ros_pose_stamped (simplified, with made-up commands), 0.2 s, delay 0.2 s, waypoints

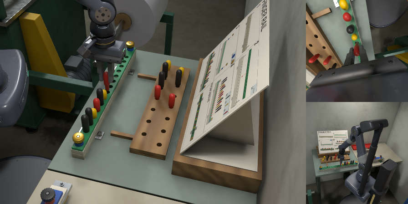R 412 16 100, 1 0 -100, -92 40 -1, 17. Base. Camera 389 -804 745, 15 72 -67, 99 -16 4
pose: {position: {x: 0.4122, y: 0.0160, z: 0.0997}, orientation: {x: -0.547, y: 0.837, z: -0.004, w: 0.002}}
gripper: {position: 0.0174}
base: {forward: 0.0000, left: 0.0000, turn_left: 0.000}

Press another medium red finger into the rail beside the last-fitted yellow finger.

pose: {position: {x: 0.4121, y: 0.0150, z: 0.0929}, orientation: {x: -0.548, y: 0.836, z: -0.005, w: -0.001}}
gripper: {position: 0.0084}
base: {forward: -0.0002, left: 0.0000, turn_left: 0.000}
